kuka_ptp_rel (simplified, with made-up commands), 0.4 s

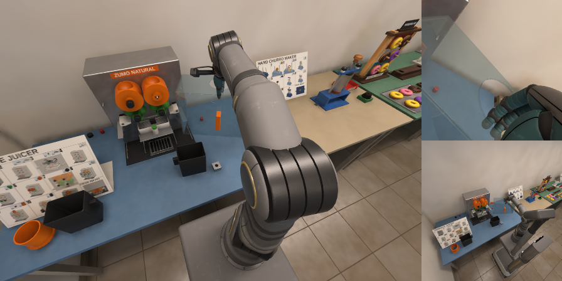R joints 42 -7 32 98 -8 53 19, 476 -78 440, 0 -1 -100, 90 -44 0, 23, tips 13 23 104, 18 59 105, 3 59 105. Torso joints 578. Base. Camera 12 131 786, 60 -23 -77, -36 -93 0

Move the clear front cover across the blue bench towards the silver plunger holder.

PTP_REL {A1 1.55, A2 8.71, A3 -2.00, A4 4.71, A5 -9.28, A6 -11.25, A7 7.66}
GRIP(8.7)
